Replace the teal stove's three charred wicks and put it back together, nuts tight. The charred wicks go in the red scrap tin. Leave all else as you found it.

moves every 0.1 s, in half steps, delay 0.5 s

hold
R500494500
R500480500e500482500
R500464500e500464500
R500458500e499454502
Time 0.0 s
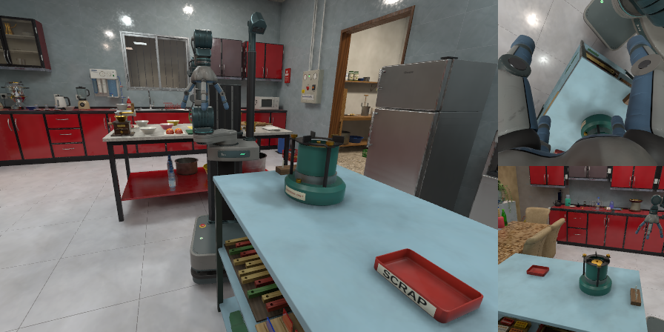C517 R449510520500600500599500512160t500407658i593500658m500593658r407500658e432464588

R500466500e499460502
R500478500e499474502
R500492500
hold
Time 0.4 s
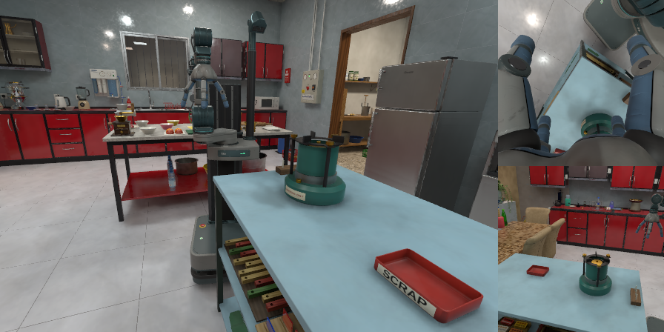C517 R449506520500600500599500512160t500407658i593500658m500593658r407500658e432461587

hold
hold
hold
B500500497
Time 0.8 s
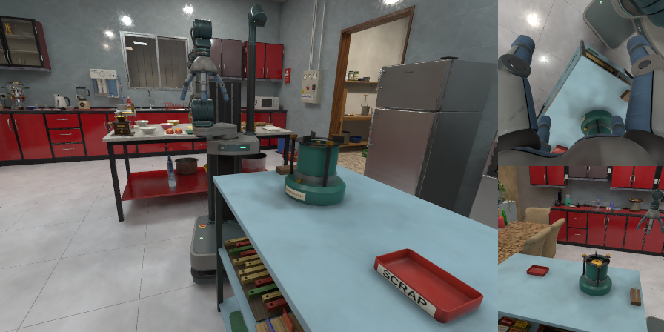C517 R448501520500600500599500512160t500407658i593500658m500593658r407500658e432455588

B500500489
B500500478
B500500466
B500500456
R497500501 B501500447
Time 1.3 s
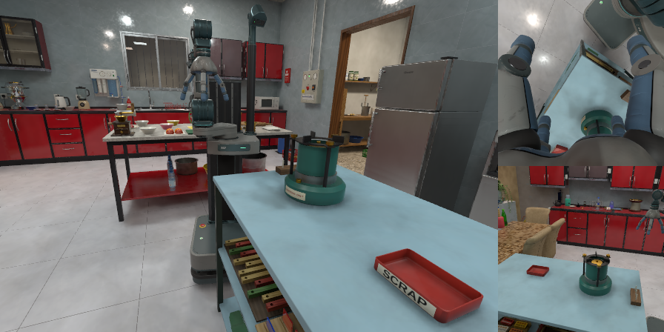C517 R448501520500600500599500512160t500407658i593500658m500593658r407500658e432455588

B501500440
B500500434
B500500428
B500500424
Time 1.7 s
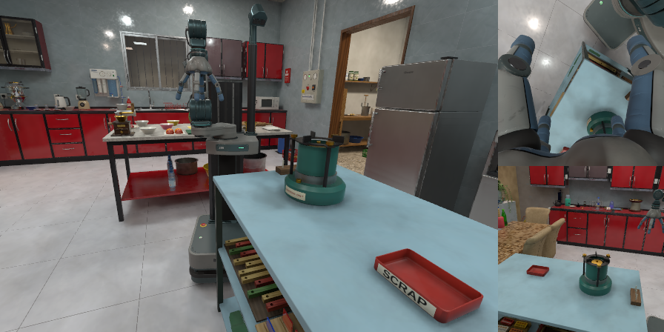C517 R440501522500600500600500503160t500407658i593500658m500593658r407500658e429455590

B501500421
B501500420
B501500421
B500500423
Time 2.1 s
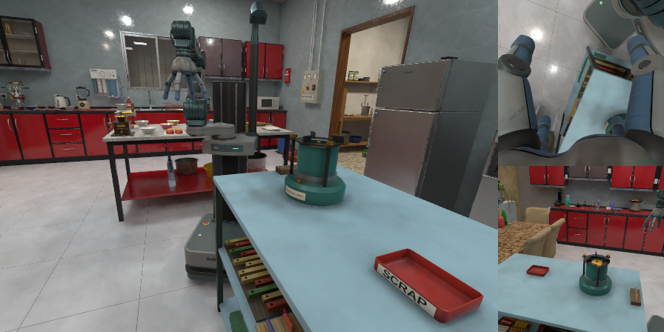C517 R421501528500600500599500483160t500407658i593500658m500593658r407500658e425455597

B500500427
B500500432
B501500439
B501500447
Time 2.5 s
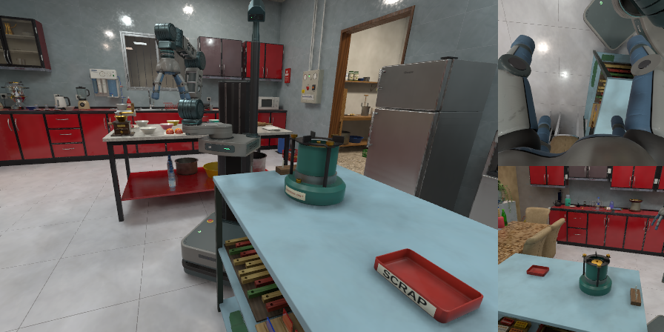C517 R401501539500600500592500460160t500407658i593500658m500593658r407500658e422455606

B500500456
B500500465
B500500476
R501500498 B500500487
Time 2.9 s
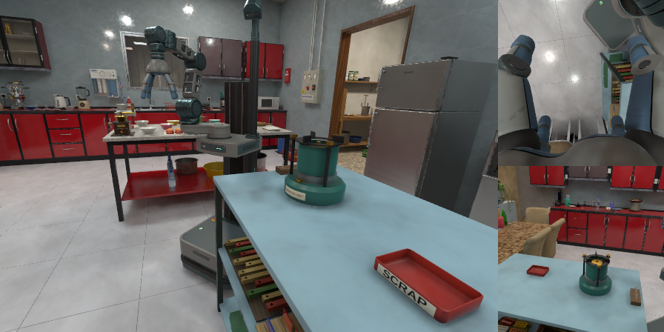C517 R387501553500600500582500442160t500407658i593500658m500593658r407500658e420455614

R502500496 B502500494
B511500488
B524499473
R495502498 B537498457
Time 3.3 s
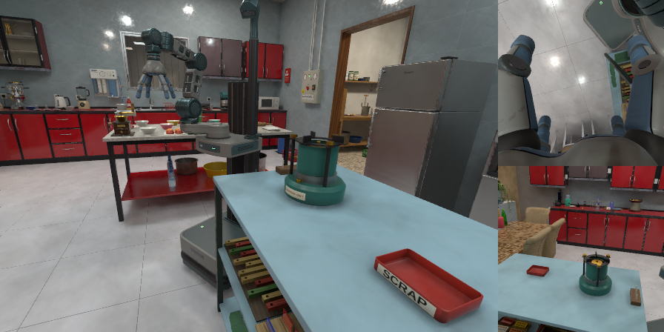C517 R381501562500600500575500433160t500407658i593500658m500593658r407500658e421455619

B548498446
R497500501 B556497439
B560496432
B562496430
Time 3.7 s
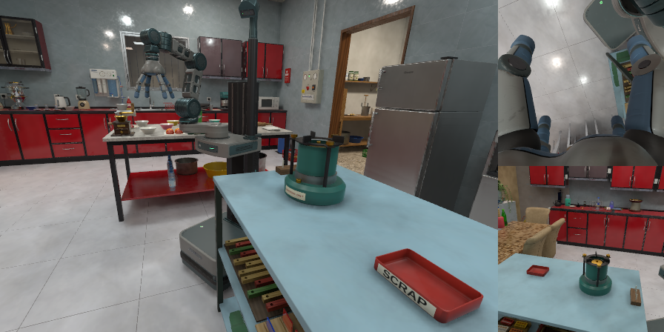C517 R376501562500600500572500430160t500407658i593500658m500593658r407500658e417455617

B561496434
B556497438
B548497446
B538498458
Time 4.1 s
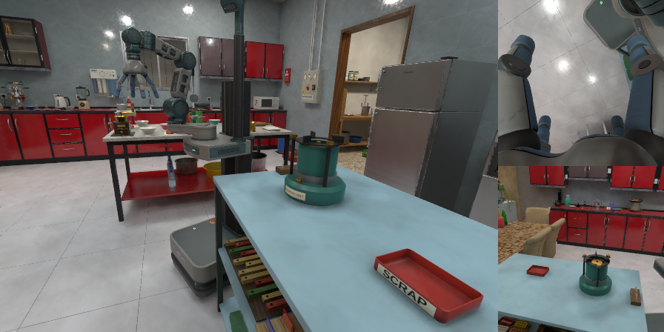C517 R350501563500600500558500418160t500407658i593500658m500593658r407500658e402455609

B526499472
B513499488
R504498500
hold
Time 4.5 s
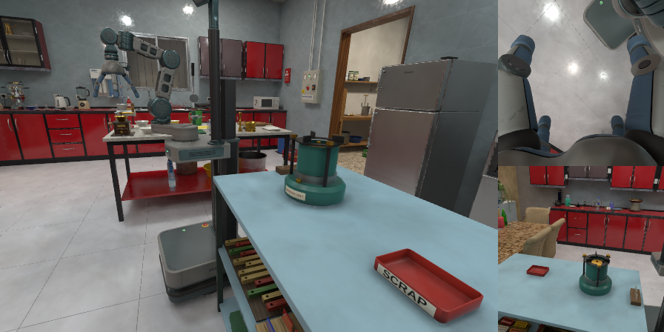C517 R323501568500600500541500409160t500407658i593500658m500593658r407500658e383455604

hold
hold
B501500501
B503500505
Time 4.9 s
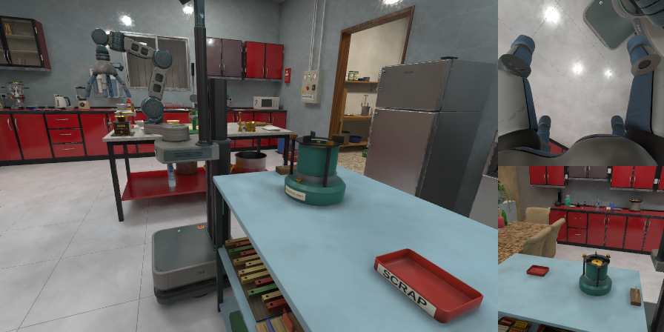C517 R316501571500600500536500407160t500407658i593500658m500593658r407500658e378455603

B508500511
B513500519
B518500528
R499500497 B522501536
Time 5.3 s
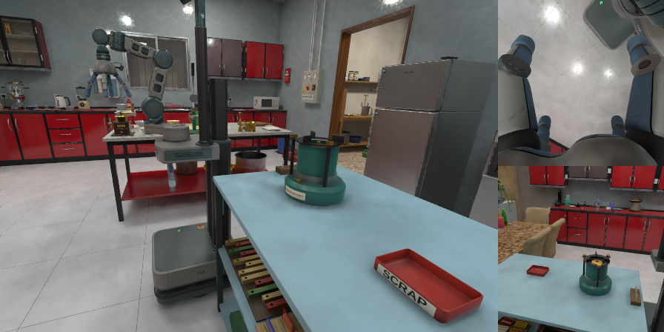C517 R317501570500600500536500407160t500407658i593500658m500593658r407500658e378455603

B527501542
B532502547
B536502553
B540502559
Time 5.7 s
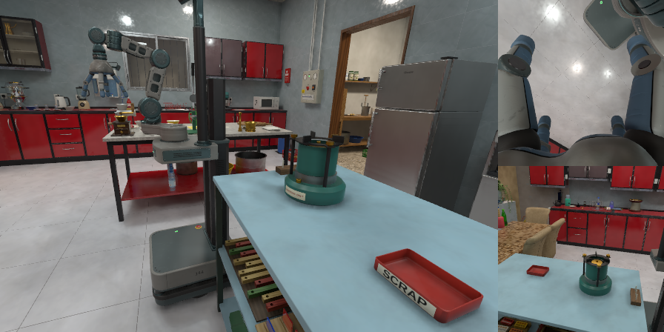C517 R312501564500600500541500409160t500407658i593500658m500593658r407500658e372455600

R501500498 B543503563
B547503569
B550504572
B552504575
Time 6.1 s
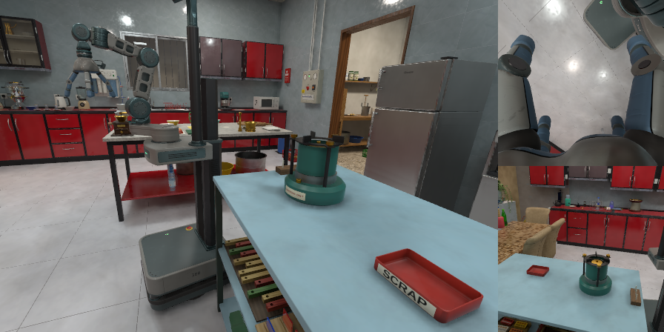C517 R303501545500600500553500415160t500407658i593500658m500593658r407500658e358455588

B554505578
B556505579
B557505581
B558505581
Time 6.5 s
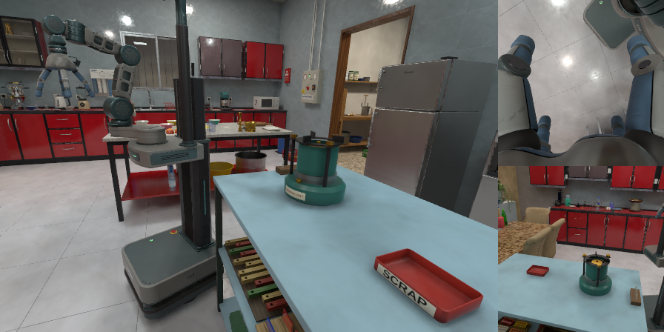C517 R295501515500600500569500427160t500407658i593500658m500593658r407500658e340455568

B559505582
B559505582
B559505582
B558505581
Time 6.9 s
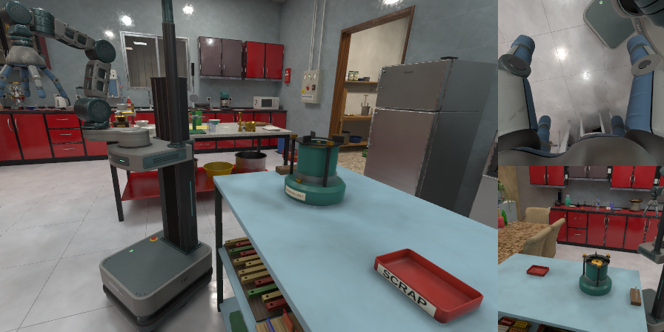C517 R293501477500600500584500446160t500407658i593500658m500593658r407500658e324455539

B556505579
B555505577
B553505573
B550504569
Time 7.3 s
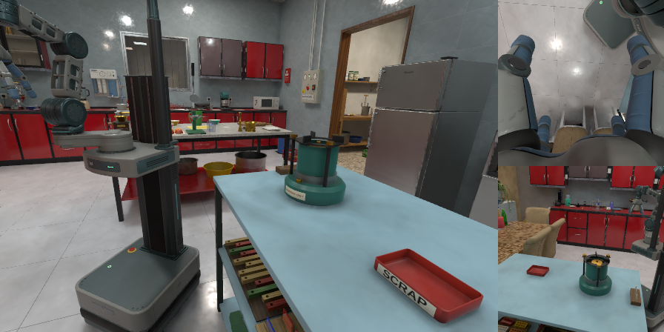C517 R301501438500600500595500469160t500407658i593500658m500593658r407500658e314455506

B547504565
B545504561
B542504557
B537503550
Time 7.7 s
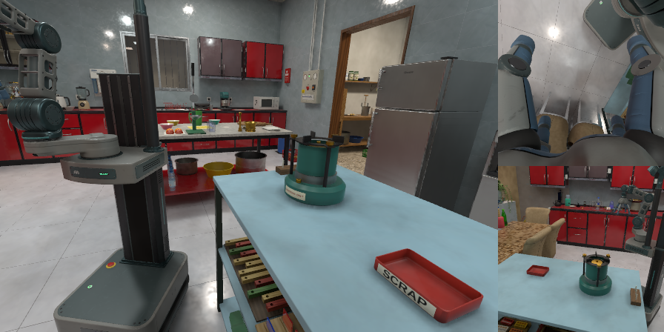C517 R318501403500600500600500493160t500407658i593500658m500593658r407500658e314455473

B533503543
B529502536
B524502529
B520501522
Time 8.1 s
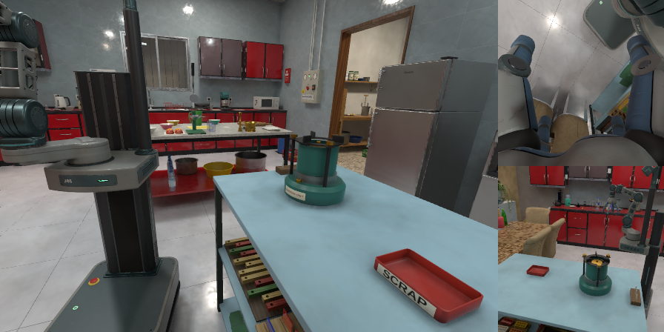C517 R337501379500600500599500513160t500407658i593500658m500593658r407500658e320455447

B515501517
R497500501 B510501511
B505501506
hold
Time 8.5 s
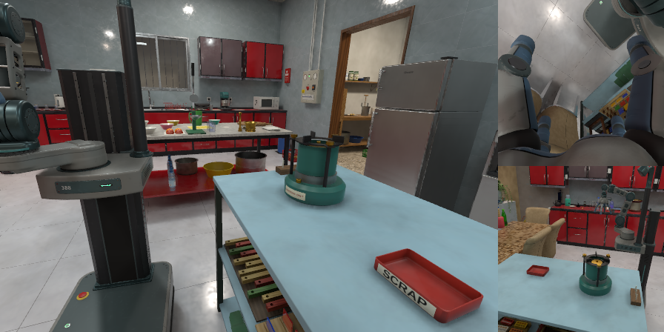C517 R352501365500600500597500526160t500407658i593500658m500593658r407500658e326455430

hold
hold
hold
B500500500
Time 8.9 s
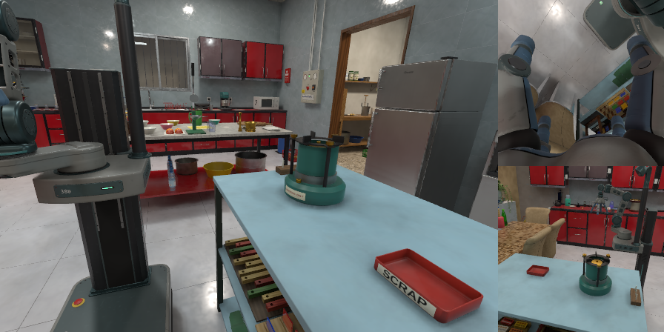C517 R357501361500600500596500530160t500407658i593500658m500593658r407500658e329455425

B501500503
B503500509
B506500517
B508500522
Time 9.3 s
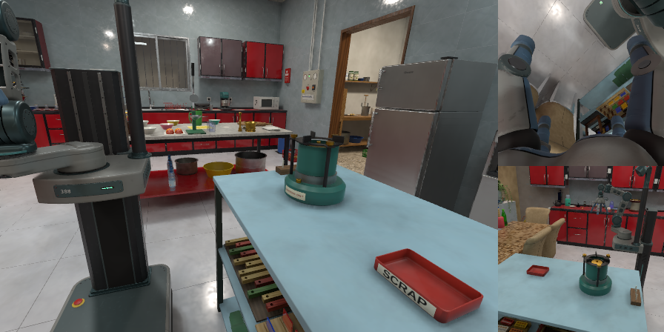C517 R357501361500600500596500530160t500407658i593500658m500593658r407500658e329455425

B510500527
B512500533
B514500539
R503500499 B515501545
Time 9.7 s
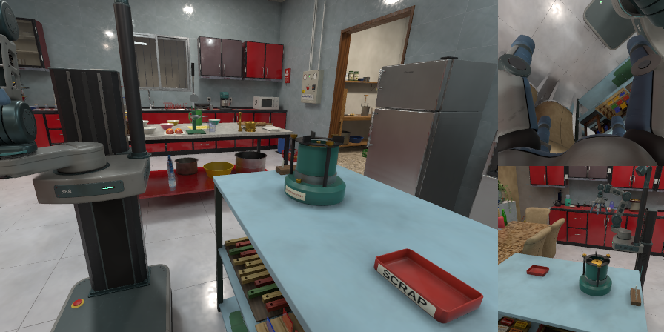C517 R360501360500600500595500532160t500407658i593500658m500593658r407500658e330455423

B517501551
B519501556
B521501559
B522501564
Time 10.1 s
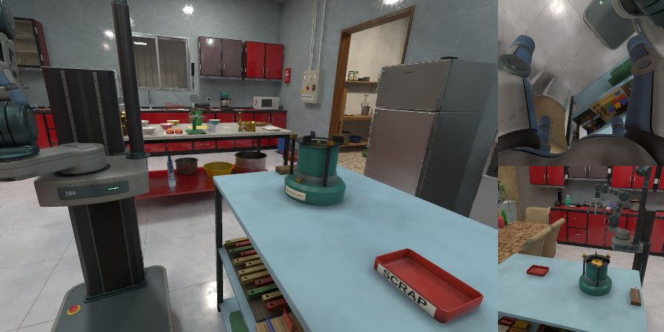C517 R372501356500600500591500542160t500407658i593500658m500593658r407500658e336455416

B523501569
R502500501 B524502573
B526502576
B526502578
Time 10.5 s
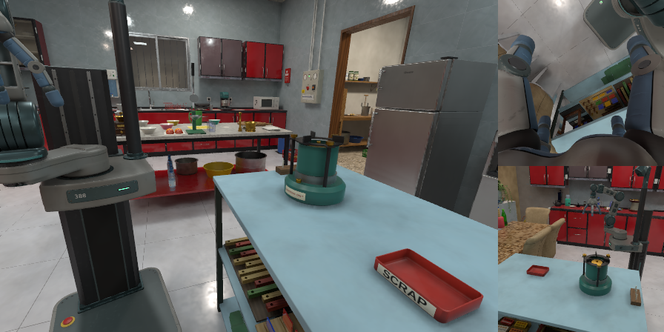C517 R393501354500600500582500557160t500407658i593500658m500593658r407500658e346455406

B527502579
B527502581
B528502582
B528502583
